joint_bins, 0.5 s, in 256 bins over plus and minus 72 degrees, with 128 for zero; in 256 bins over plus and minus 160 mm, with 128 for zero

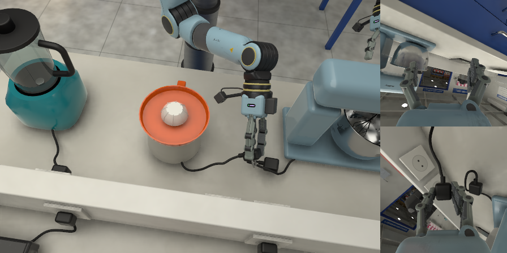R joints 16 -3 98 -31 -73 -24, 585 -326 120, 60 -45 -66, -14 76 -64, 35. L joints 12 20 90 55 -56 -27, 592 257 98, 68 -48 -55, 43 87 -23, 104. Torso joints 555. Camera 705 -648 739, -38 34 -86, 61 79 5

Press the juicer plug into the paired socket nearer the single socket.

124 129 125 117 143 171 48 128 128 128 128 128 128 255 128
